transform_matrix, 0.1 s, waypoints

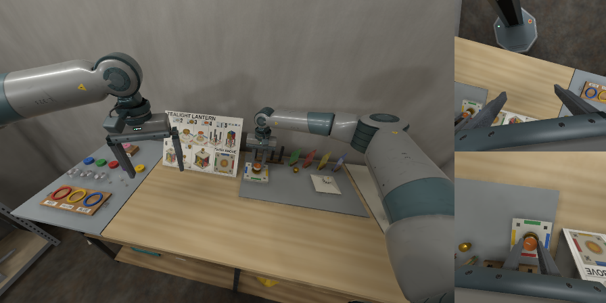R 675 -288 70, 0 0 -100, 42 91 0, 36. L 510 116 281, 0 0 -100, 0 100 0, 128. Base. Camera 141 -19 612, 77 -16 -62, -21 -98 0
right matrix: -0.907 0.420 0.003 0.675 0.420 0.907 -0.003 -0.288 -0.004 -0.002 -1.000 0.070; gripper: 0.036
left matrix: -1.000 -0.001 -0.002 0.510 -0.001 1.000 0.001 0.116 0.002 0.001 -1.000 0.281; gripper: 0.128
base: 0.000 0.000 0.000

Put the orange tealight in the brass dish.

right matrix: -0.907 0.421 0.000 0.676 0.421 0.907 -0.003 -0.286 -0.001 -0.002 -1.000 0.054; gripper: 0.035
left matrix: -1.000 -0.001 -0.001 0.510 -0.001 1.000 0.001 0.115 0.001 0.001 -1.000 0.282
